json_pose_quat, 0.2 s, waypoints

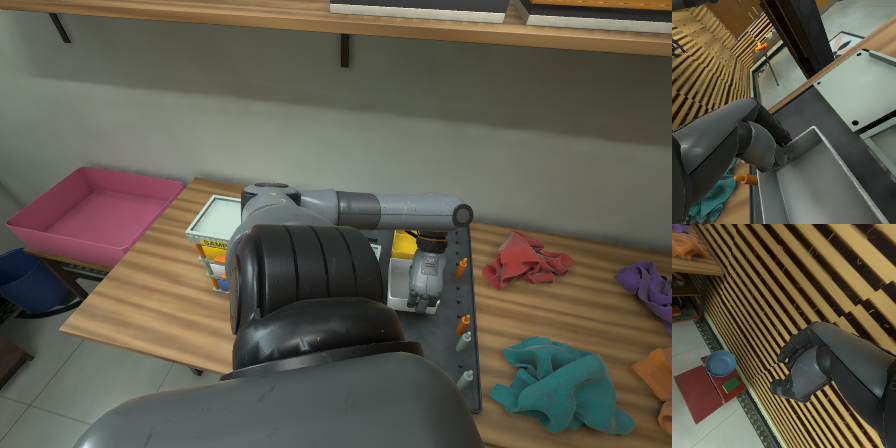R 380 -562 336, 0 3 -100, 100 6 0, 28, tips 17 24 124, 25 69 125, 6 68 125, -13 41 67. L 308 445 92, 1 -1 -100, 32 95 0, 0, tips 17 -38 123, 24 -51 125, 6 -51 124, -13 -41 59. Base. Head 80 45. Camera 64 80 749, 12 69 -71, 99 -17 0
{"right": {"position": [0.380, -0.562, 0.336], "rotation": [0.010, -0.685, -0.728, -0.009], "gripper": 0.028, "thumb": [0.017, 0.024, 0.124], "index": [0.025, 0.069, 0.125], "middle": [0.006, 0.068, 0.125], "ring": [-0.013, 0.041, 0.067]}, "left": {"position": [0.308, 0.445, 0.092], "rotation": [0.007, 0.164, 0.987, -0.004], "gripper": 0.000, "thumb": [0.017, -0.038, 0.123], "index": [0.024, -0.051, 0.125], "middle": [0.006, -0.051, 0.124], "ring": [-0.013, -0.041, 0.059]}, "base": [0.000, 0.000, 0.000], "head": [1.401, 0.789]}

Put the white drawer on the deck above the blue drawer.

{"right": {"gripper": 0.027, "thumb": [0.017, 0.024, 0.123], "ring": [-0.013, 0.041, 0.066]}, "left": {"position": [0.306, 0.454, 0.125], "rotation": [0.007, 0.083, 0.997, -0.003], "thumb": [0.022, -0.069, 0.107], "index": [0.022, -0.033, 0.116], "middle": [0.006, -0.038, 0.116], "ring": [-0.013, -0.042, 0.057]}}
